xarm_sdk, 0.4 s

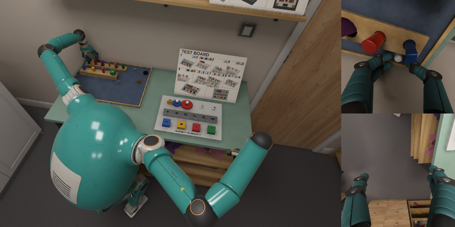R 272 -555 1013, 0 0 -100, 89 46 0, 126, tips 0 -75 146, 12 74 147, -12 74 147. L 475 684 831, 21 9 -97, -64 77 -7, 26, tips 0 22 146, 12 -21 146, -12 -21 147. Base. Camera -187 -487 1824, 50 33 -80, 60 -80 5
right.set_servo_cartesian([271.7, -555.1, 1013.2, 180.0, -0.2, 117.3])
right.set_gripper_position(850)
right.move_thumb(0.0, -74.9, 145.6)
right.move_index(11.5, 73.7, 146.7)
right.move_middle(-11.5, 73.7, 146.7)
left.set_servo_cartesian([474.6, 684.1, 830.8, -175.9, 12.6, -139.3])
left.set_gripper_position(172)
left.move_thumb(0.0, 22.0, 145.9)
left.move_index(11.5, -20.7, 146.4)
left.move_middle(-11.5, -20.6, 146.8)
base.move(0.0, 0.0, 0.0)

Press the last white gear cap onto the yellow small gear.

right.set_servo_cartesian([271.7, -555.1, 1013.4, 180.0, -0.2, 117.3])
right.move_index(11.5, 73.6, 146.8)
right.move_middle(-11.5, 73.6, 146.8)
left.set_servo_cartesian([474.1, 683.5, 827.1, -175.9, 12.6, -139.3])
left.set_gripper_position(124)
left.move_thumb(0.0, 16.6, 145.6)
left.move_index(11.5, -15.7, 146.4)
left.move_middle(-11.5, -15.6, 146.8)
base.move(0.1, -0.2, 0.0)
